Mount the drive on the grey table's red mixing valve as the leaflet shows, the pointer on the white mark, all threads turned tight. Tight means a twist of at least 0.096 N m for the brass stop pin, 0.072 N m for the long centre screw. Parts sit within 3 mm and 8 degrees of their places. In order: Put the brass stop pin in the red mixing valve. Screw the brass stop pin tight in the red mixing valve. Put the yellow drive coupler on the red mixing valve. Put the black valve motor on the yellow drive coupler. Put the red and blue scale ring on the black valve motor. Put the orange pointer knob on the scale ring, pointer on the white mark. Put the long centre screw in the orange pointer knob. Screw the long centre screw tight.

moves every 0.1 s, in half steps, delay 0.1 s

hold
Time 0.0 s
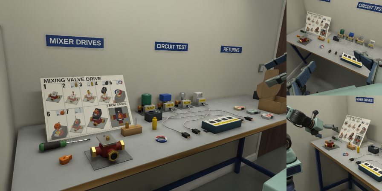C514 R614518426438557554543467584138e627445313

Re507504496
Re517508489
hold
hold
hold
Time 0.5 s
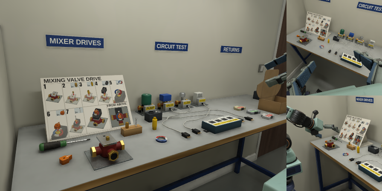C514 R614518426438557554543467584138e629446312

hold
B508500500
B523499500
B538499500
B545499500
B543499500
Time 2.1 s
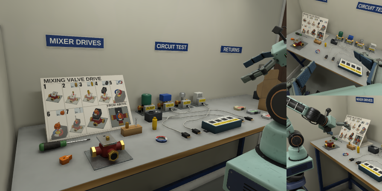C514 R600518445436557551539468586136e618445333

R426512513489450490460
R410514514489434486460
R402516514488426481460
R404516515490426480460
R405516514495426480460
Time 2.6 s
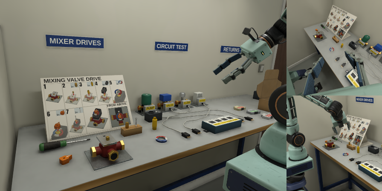C514 R579522448428569507485475596077e608439362

R409518512497426480466
R411518513502426480500
R412520515504426481500
R411522516509426480500
R413524516513426483500
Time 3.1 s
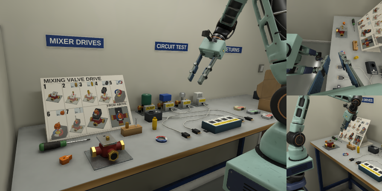C514 R554527452456582463422485560036e578445391

R412522515515424486500
R413524516516426488500
R412526517520426490500
R413528519522426493500
R413530519522426498500
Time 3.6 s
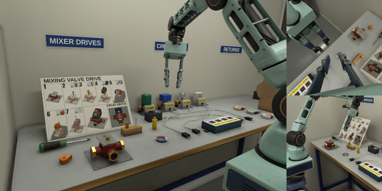C514 R529534456497592460401493491036e559456400

R413532519521428503500e448530492
R415534518520428506500
R415536518521426508500
R415542518519428512500
R413546519516428514500
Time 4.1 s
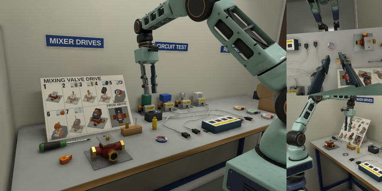C514 R505544460514598484432498427036e545465399

R416554520513430518500
R417562519510432520500
R430566516506440517500
R444564512504454514500
R463554509502470511500
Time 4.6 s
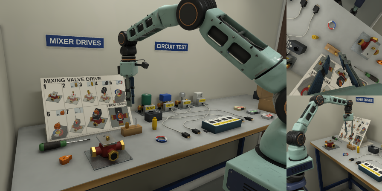C514 R483560464504600499487499401036e539471400

R482540504501486506500
R495522503502496503500
hold
hold
hold
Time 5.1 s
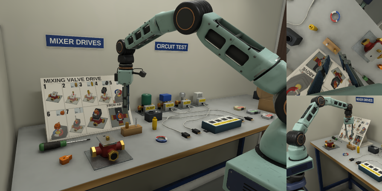C514 R479567465500600500498500400036e537474402

hold
R505510497498500501500
R508522495
R508532495e493504497
R505538497e490510499
R503550498e489516505
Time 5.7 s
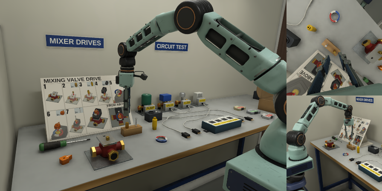C514 R481571464499600500498500400036e537474402

R502558499498500501500e489520509
R500552500
R499538503500500500500
R500518500
hold
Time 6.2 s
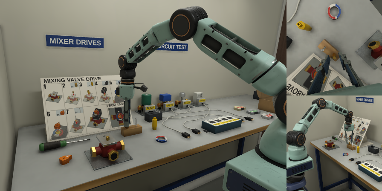C514 R481584464499600499498499400036e535479404

hold
hold
R500500500500500500474
hold
hold
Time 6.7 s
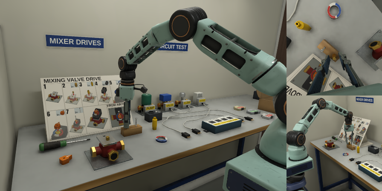C514 R481585464499600499498499400035e534479403

hold
hold
hold
R500500500500500500494
R500500500500500500504
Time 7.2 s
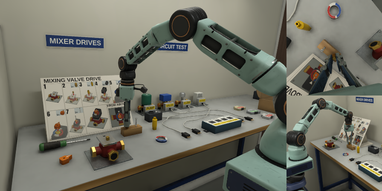C514 R481585464499600499498499400015e534479403

hold
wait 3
R500486500
R499470498500496500500
R492450484500482500500
R482438464500466500500
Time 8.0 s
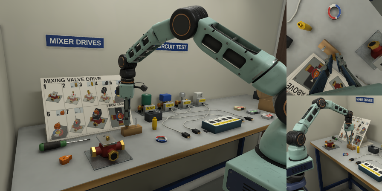C514 R481582463499600499499499400015e535478403

R472438440500444500500
R467446424501426497500
R461460416501418497500
R458476413500416500500
R459492415497416499500e499486472
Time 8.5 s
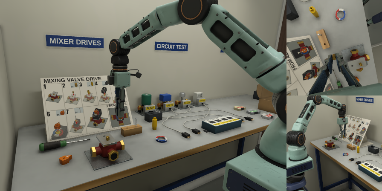C514 R474567446500600500553500415015e539468395

R460502417497416499500e494492475
R464516428500428500500
R472526440498440501500
R483530461498462501500
R490528480498480501500
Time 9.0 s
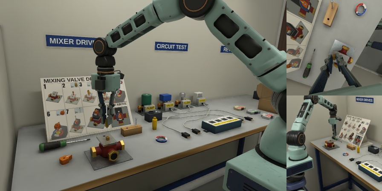C514 R464569425500600499596500471015e537467389

R496518490498492501500
R499506498500498500500
hold
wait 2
R500502500
R500506500
